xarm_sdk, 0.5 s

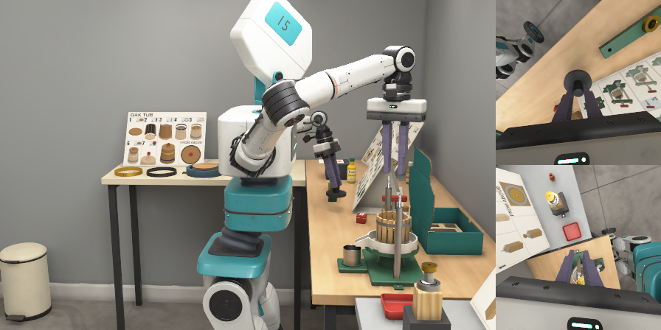R 410 -330 353, 0 -1 -100, -93 37 -1, 22. L 272 483 101, 27 -12 -96, 44 90 0, 25. Base. Camera 277 -1752 679, -15 96 -22, 99 15 -1
right.set_servo_cartesian([410.1, -330.3, 352.7, -179.6, -0.4, -112.0])
right.set_gripper_position(145)
left.set_servo_cartesian([271.8, 483.4, 101.3, 179.7, 17.1, 154.0])
left.set_gripper_position(164)
base.move(0.0, 0.0, 0.0)

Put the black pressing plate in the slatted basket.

right.set_servo_cartesian([410.2, -330.3, 352.7, -179.6, -0.4, -112.0])
left.set_servo_cartesian([318.1, 386.3, 159.2, 180.0, 17.3, 154.0])
left.set_gripper_position(0)
